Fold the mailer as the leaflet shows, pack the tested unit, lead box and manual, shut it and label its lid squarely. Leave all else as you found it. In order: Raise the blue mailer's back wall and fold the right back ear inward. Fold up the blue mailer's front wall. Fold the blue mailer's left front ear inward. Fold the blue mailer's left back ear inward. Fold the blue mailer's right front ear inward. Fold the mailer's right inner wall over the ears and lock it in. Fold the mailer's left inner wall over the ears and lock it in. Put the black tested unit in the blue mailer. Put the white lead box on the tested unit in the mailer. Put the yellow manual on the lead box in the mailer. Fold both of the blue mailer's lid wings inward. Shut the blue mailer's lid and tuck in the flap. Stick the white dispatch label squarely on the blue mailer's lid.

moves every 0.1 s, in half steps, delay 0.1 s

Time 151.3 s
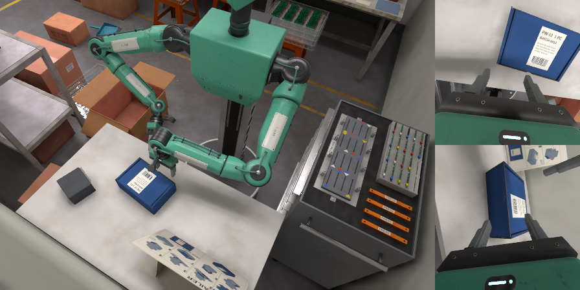C555 R440783433497545411475413457070e379708529 L459765398497600495414500550070e549720373

done
